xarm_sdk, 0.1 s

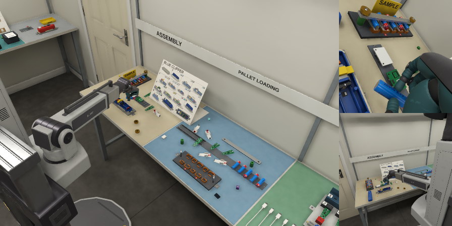R 708 150 899, -1 1 -100, 94 34 0, 0, tips 18 34 105, 20 60 104, 7 33 70, -8 28 65, -17 31 57. Base. Camera -373 -975 2065, 61 45 -65, 59 -81 -1
arm.set_servo_cartesian([707.7, 150.0, 898.7, -179.9, -0.8, 109.7])
arm.set_gripper_position(0)
arm.move_thumb(17.9, 33.8, 105.1)
arm.move_index(19.6, 60.0, 103.9)
arm.move_middle(6.6, 32.6, 69.7)
arm.move_ring(-7.8, 28.2, 64.6)
arm.move_little(-16.9, 30.8, 56.9)
base.move(0.0, 0.0, 0.0)

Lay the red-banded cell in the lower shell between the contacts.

arm.set_servo_cartesian([683.0, 169.1, 892.7, -179.7, -1.2, 89.7])
arm.move_thumb(19.0, 44.8, 98.0)
arm.move_index(20.6, 51.4, 99.7)
arm.move_middle(6.6, 32.7, 69.6)
arm.move_ring(-8.0, 28.2, 62.9)
arm.move_little(-16.3, 30.9, 57.8)
base.move(-0.1, 0.1, 0.0)
